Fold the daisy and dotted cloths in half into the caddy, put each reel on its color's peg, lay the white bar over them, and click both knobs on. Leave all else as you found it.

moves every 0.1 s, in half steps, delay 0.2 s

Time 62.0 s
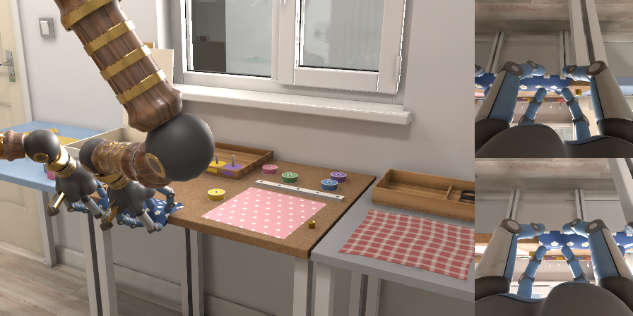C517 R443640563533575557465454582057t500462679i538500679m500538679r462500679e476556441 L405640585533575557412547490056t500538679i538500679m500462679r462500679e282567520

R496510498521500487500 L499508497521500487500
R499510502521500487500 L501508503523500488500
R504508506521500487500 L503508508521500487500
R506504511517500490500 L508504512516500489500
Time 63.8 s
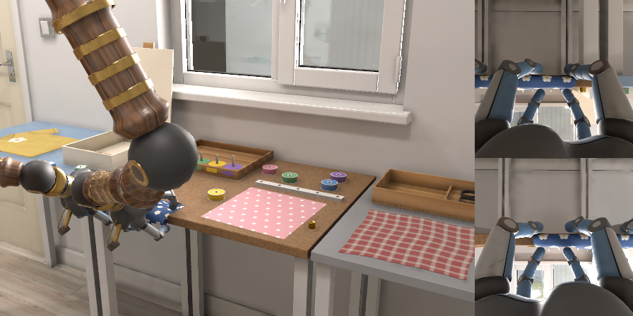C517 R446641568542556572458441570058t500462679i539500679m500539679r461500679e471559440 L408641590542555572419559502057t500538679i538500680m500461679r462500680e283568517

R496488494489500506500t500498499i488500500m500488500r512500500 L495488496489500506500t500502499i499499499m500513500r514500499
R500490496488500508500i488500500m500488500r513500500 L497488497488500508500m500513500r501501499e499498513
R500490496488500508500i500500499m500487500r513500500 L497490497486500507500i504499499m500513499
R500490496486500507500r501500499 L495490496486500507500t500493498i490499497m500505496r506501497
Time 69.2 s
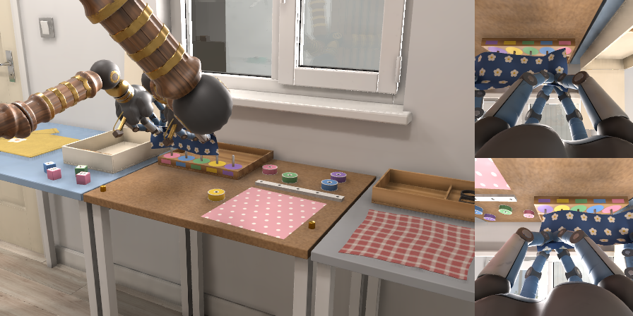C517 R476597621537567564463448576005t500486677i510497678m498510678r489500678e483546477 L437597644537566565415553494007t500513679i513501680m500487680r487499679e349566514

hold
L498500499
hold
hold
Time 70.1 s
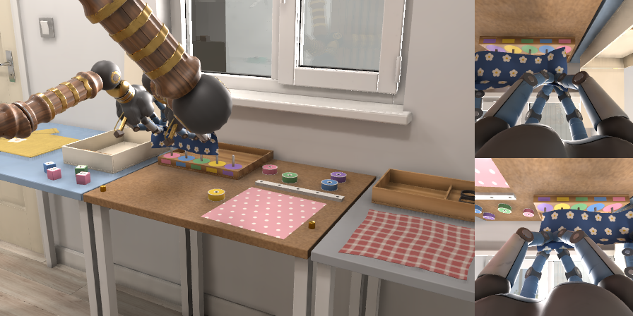C517 R476597621538566565462447576005t500486677i510497678m498510678r489500678e483546477 L437597644537566565416553495007t500513679i513501680m500487680r487499679e349566514

B507500500
B515500500
B523500500
B531500500
B537500500
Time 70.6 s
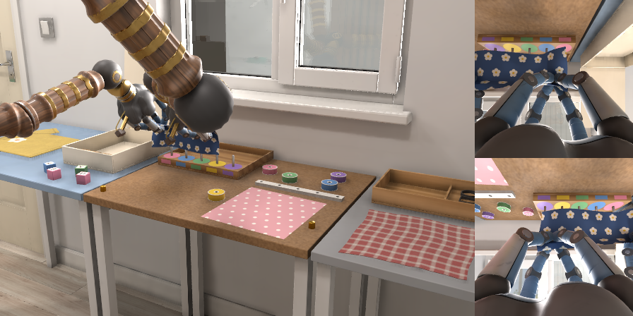C517 R478597626538566565462447576005t500486677i510497678m498510678r489500678e486546482 L439597648538566565416553495007t500513679i513501680m500487680r487499679e352566519

B541500500
B544500500
B546500500
B545500500
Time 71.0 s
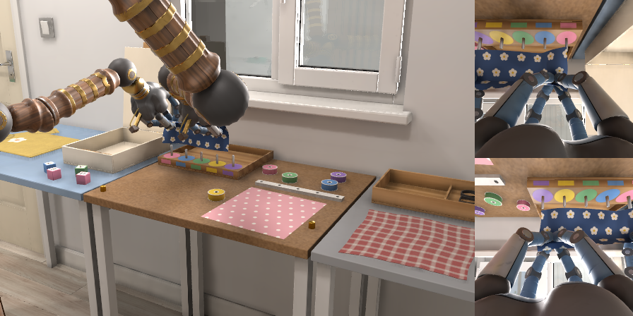C517 R488597642538566565462447576005t500486677i510497678m498510678r489500678e495546497 L449597664537566565416553495007t500513679i513501680m500487680r487499679e361566535

B543500500
B540500500
B536500500
B530500500
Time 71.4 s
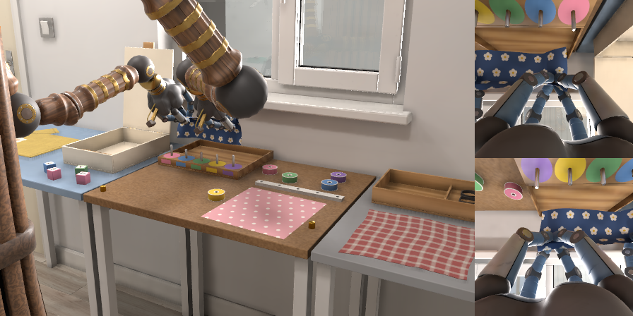C517 R497597658538566565462447576005t500486677i510497678m498510678r489500678e504546514 L458597681537566565416553495007t500513679i513501680m500487680r487499679e371566551

B522500500
B514500500
hold
hold
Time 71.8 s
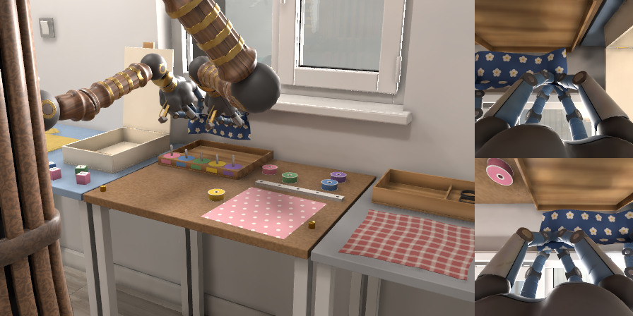C517 R502598667538566565463447576005t500486677i510497678m498510678r489500678e510546522 L464598690537566565415553495007t500513679i513501680m500487680r487499679e375567560

hold
hold
hold
hold
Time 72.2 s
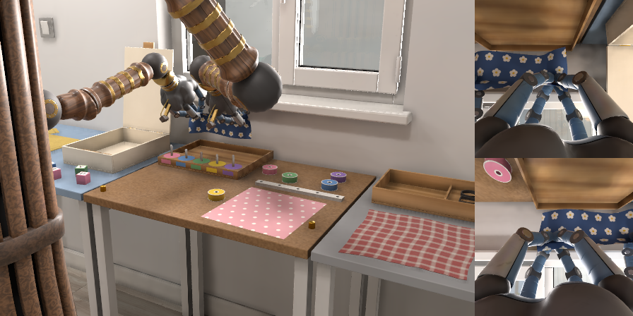C517 R502597666538566565462447576005t500486677i510497678m498510678r489500678e510546522 L463597689538566565416553495007t500513679i513501680m500487680r487499679e376567560

hold
hold
hold
hold
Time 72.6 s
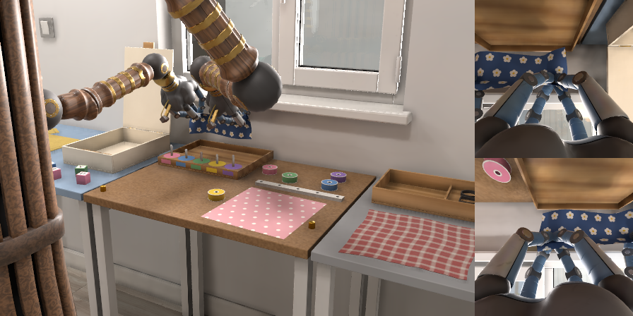C517 R502597667538566565462447576005t500486677i510497678m498510678r489500678e510546523 L464597690537566565416553495007t500513679i513501680m500487680r487499679e376566560

hold
R506508511 L506508511
R515520526 L514520528
R523534541497500501500 L523534543497500501500
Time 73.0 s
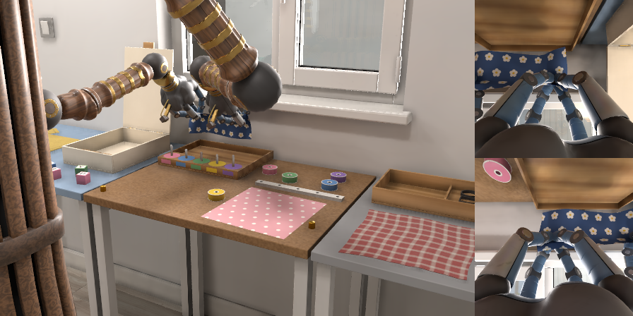C517 R502597667538566565462447576005t500486677i510497678m498510678r489500678e509546523 L464597690537566565416553495007t500513679i513501680m500487680r487499679e377566560

R529544552 L527544553
R531546558497500501500 L530546557497500501500
R530546555497500503500e492472567 L528546556497500503500
R524542544494500504500e492470562 L522542545494500504500
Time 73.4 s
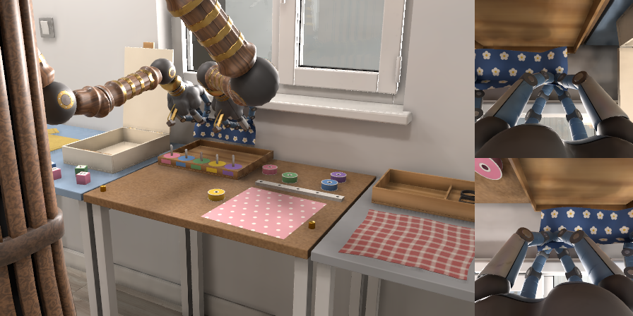C517 R508606677537567564463448577005t500486677i510497678m498510678r489500678e508543534 L470606700537567564415552494007t500513679i513501680m500487680r487499679e389560567

R519540532492498503500e488472556 L516540533491500505500
R512532523492498503500 L510534522491500505500
R508524512491500505500 L505524513491500505500
R499514497490500507500 L496514498489500504500
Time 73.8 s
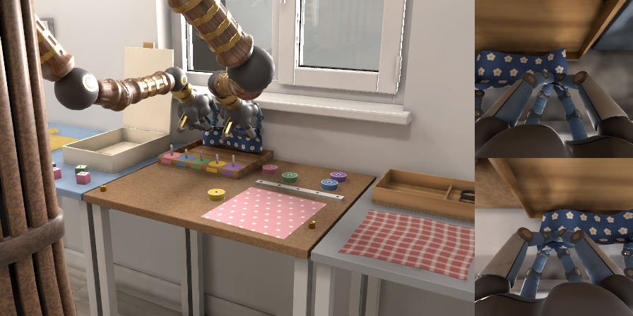C517 R514616686535572560464451579005t500486677i510497678m498510678r489500678e506537545 L475616709535572560413549492008t500513679i513501680m500487680r487499679e398553577

R491506485488500508500 L489506486489500506500
R484506471483500510500 L482506472483500510500
R479508462476500514500 L478510462476500514500e522482510
R476512456474500515500 L475514458474500515500e522482510
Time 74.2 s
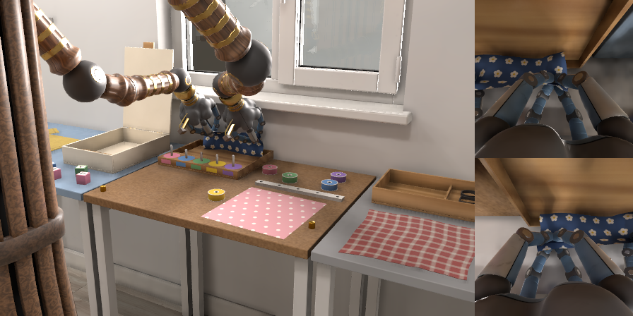C517 R512620684530579553467457584004t500486677i510497678m498510678r489500678e506536547 L474620707531579553411543487008t500513679i513501680m500487680r487499679e400551579

R474516456475500513500 L474516456476500515500
R474520456477500512500 L471520457476500514500
R475522458477500512500 L473522457477500512500
R480524465474500515500 L478526466474500515500
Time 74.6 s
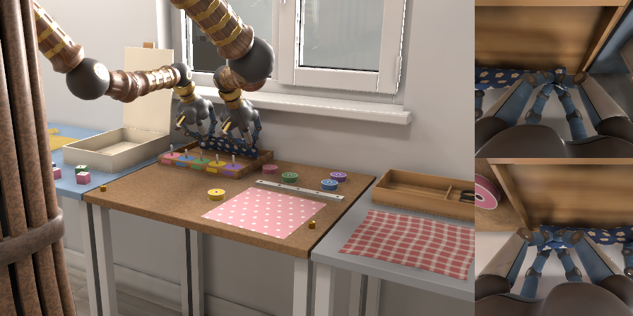C517 R507624675522590538471469590004t500486677i510497678m498510678r489500678e507535547 L468624697522590538407531481008t500513679i513501680m500486680r487499679e403550579

R487524475471500516500t500509495 L484526477470500517500
R493522486471500516500 L490522489471500516500
R494520493472500514500 L493518495474500515500
R495512496480500511500 L495512496480500511500
